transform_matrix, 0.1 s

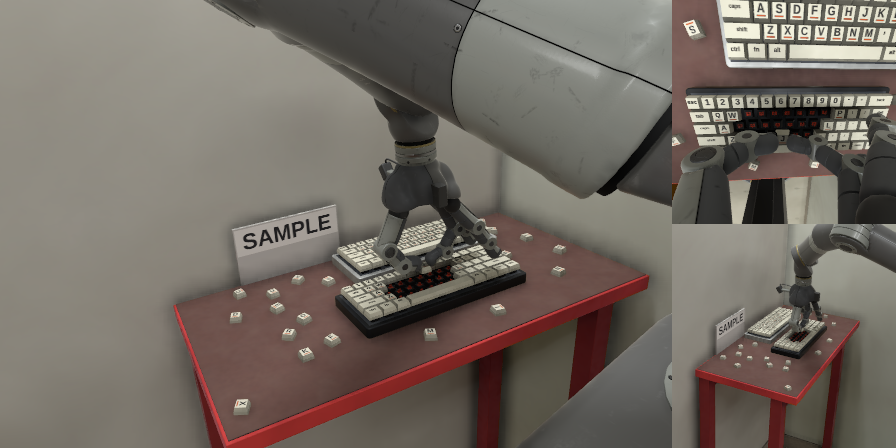R 554 -221 60, -2 -6 -100, -25 -96 6, 9, tips 0 -19 158, 30 111 168, 0 13 160, -30 111 168. Camera 44 319 443, 75 -55 -38, -61 -79 -8
matrix: 0.967 -0.254 -0.020 0.554 -0.255 -0.965 -0.062 -0.221 -0.003 0.064 -0.998 0.060; gripper: 0.009; thumb: 0.000 -0.019 0.158; index: 0.030 0.111 0.168; middle: 0.000 0.013 0.160; ring: -0.030 0.111 0.168

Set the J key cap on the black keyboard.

matrix: 0.975 -0.221 -0.010 0.552 -0.221 -0.973 -0.066 -0.246 0.005 0.067 -0.998 0.054; gripper: 0.000; thumb: 0.000 -0.017 0.156; middle: 0.000 0.010 0.159
